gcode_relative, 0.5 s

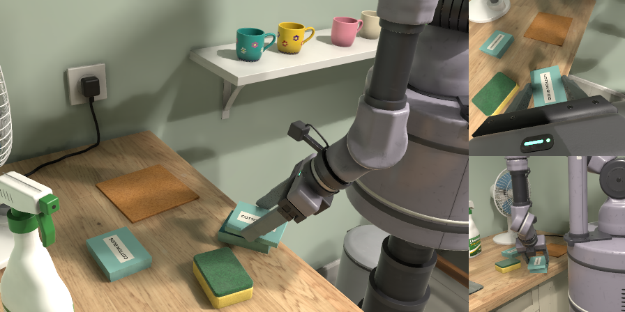R 336 250 47, 61 -19 -77, -19 -98 10, 72. Camera 294 988 584, 11 -86 -49, -98 -16 7

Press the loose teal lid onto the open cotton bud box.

G91 G1 X14.9 Y-6.2 Z-4.3 A0.5 B0.2 C0.0 S66.0
